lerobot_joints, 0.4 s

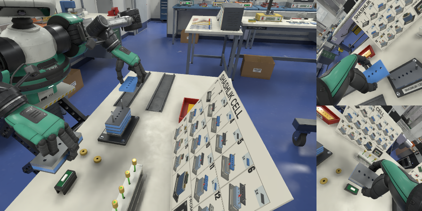R joints 118 93 -98 133 76 -68 36, 431 -294 148, 0 0 -100, 99 14 0, 50, tips 15 12 124, 23 78 125, 6 78 126, -10 43 56, -22 42 51. L joints 110 39 -86 126 68 -100 92, 438 70 172, -1 5 -100, -98 -18 0, 51, tips 16 -11 124, 24 -78 125, 6 -78 125, -10 -43 56, -22 -42 51. Torso joints 230. Base. Camera 777 -516 496, -30 78 -54, 93 36 0
{"right_j1.pos": 117.9, "right_j2.pos": 92.5, "right_j3.pos": -98.2, "right_j4.pos": 133.2, "right_j5.pos": 76.4, "right_j6.pos": -68.3, "right_j7.pos": 35.7, "right_grip.pos": 53, "right_thumb_x.pos": 15.0, "right_thumb_y.pos": 12.5, "right_thumb_z.pos": 124.3, "right_index_x.pos": 23.5, "right_index_y.pos": 77.9, "right_index_z.pos": 125.4, "right_middle_x.pos": 6.3, "right_middle_y.pos": 78.0, "right_middle_z.pos": 125.8, "right_ring_x.pos": -9.9, "right_ring_y.pos": 42.7, "right_ring_z.pos": 55.7, "right_little_x.pos": -21.8, "right_little_y.pos": 41.7, "right_little_z.pos": 51.2, "left_j1.pos": 110.2, "left_j2.pos": 39.0, "left_j3.pos": -86.3, "left_j4.pos": 125.6, "left_j5.pos": 67.5, "left_j6.pos": -99.8, "left_j7.pos": 92.1, "left_grip.pos": 53, "left_thumb_x.pos": 15.7, "left_thumb_y.pos": -11.5, "left_thumb_z.pos": 124.4, "left_index_x.pos": 24.1, "left_index_y.pos": -77.6, "left_index_z.pos": 125.3, "left_middle_x.pos": 5.9, "left_middle_y.pos": -77.5, "left_middle_z.pos": 125.4, "left_ring_x.pos": -10.0, "left_ring_y.pos": -42.9, "left_ring_z.pos": 55.8, "left_little_x.pos": -21.6, "left_little_y.pos": -41.5, "left_little_z.pos": 51.3, "t1.pos": 229.8, "forward.pos": 0.0, "left.pos": 0.0, "turn_left.pos": 0.0}

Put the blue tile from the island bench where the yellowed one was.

{"right_j1.pos": 118.0, "right_j2.pos": 92.4, "right_j3.pos": -98.1, "right_j4.pos": 133.2, "right_j5.pos": 76.5, "right_j6.pos": -68.5, "right_j7.pos": 35.8, "right_grip.pos": 37, "right_thumb_x.pos": 16.7, "right_thumb_y.pos": 35.5, "right_thumb_z.pos": 120.2, "right_index_x.pos": 22.4, "right_index_y.pos": 65.9, "right_index_z.pos": 123.5, "right_middle_x.pos": 6.1, "right_middle_y.pos": 66.9, "right_middle_z.pos": 123.1, "right_ring_x.pos": -10.0, "right_ring_y.pos": 42.6, "right_ring_z.pos": 55.6, "right_little_x.pos": -21.5, "right_little_y.pos": 41.7, "right_little_z.pos": 51.2, "left_j1.pos": 108.8, "left_j2.pos": 32.5, "left_j3.pos": -87.4, "left_j4.pos": 126.5, "left_j5.pos": 66.3, "left_j6.pos": -100.8, "left_j7.pos": 97.6, "left_grip.pos": 38, "left_thumb_x.pos": 16.8, "left_thumb_y.pos": -27.3, "left_thumb_z.pos": 122.5, "left_index_x.pos": 22.6, "left_index_y.pos": -69.4, "left_index_z.pos": 124.3, "left_middle_x.pos": 6.3, "left_middle_y.pos": -70.2, "left_middle_z.pos": 123.1, "left_ring_x.pos": -10.1, "left_ring_y.pos": -43.2, "left_ring_z.pos": 55.6, "left_little_x.pos": -21.2, "left_little_y.pos": -41.5, "left_little_z.pos": 51.3, "t1.pos": 230.2, "forward.pos": -0.1, "left.pos": 0.0, "turn_left.pos": 0.0}
